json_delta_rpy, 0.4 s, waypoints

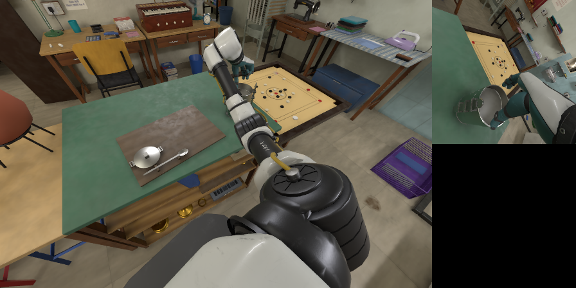R 472 -616 193, -18 -11 -98, 27 -96 5, 84, tips 15 -5 124, 23 93 126, 6 96 125, -10 40 66, -21 39 60. Base. Camera 69 -59 586, 43 -44 -79, -69 -73 3

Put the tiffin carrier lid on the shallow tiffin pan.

{"arm": {"position": {"x": 21.4, "y": 36.7, "z": 37.5}, "rotation": {"roll": 1.3, "pitch": -1.2, "yaw": 8.0}, "grip": 0.59, "thumb": {"thumb_x": 0.5, "thumb_y": 12.6, "thumb_z": 0.2}, "index": {"index_x": 0.0, "index_y": -16.1, "index_z": -0.1}, "middle": {"middle_x": 0.0, "middle_y": -18.2, "middle_z": 0.1}, "ring": {"ring_x": -0.2, "ring_y": 0.1, "ring_z": -0.6}, "little": {"little_x": 0.3, "little_y": 0.0, "little_z": -0.4}}, "base": {"forward": -0.1, "left": 0.0, "turn_left": 0.0}}
